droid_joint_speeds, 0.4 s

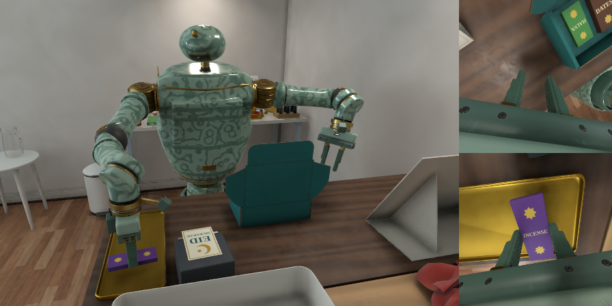R joints 88 20 -59 43 99 -116 -41, 687 -260 50, 1 -1 -100, 99 13 0, 43. L joints 86 77 -66 112 129 -101 20, 479 354 140, 10 -26 -96, -71 -69 11, 32. Torso joints 207. Base. Camera 1308 -156 518, -92 19 -34, 21 98 0

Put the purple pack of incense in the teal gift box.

[-0.04, 0.42, -0.22, 0.99, 0.48, -0.25, 1.49, 0.66, 0.00, 0.00, 0.00, 0.00, 0.00, 0.00, 0.00, 0.71, 0.000, 0.000, 0.000, 0.000]
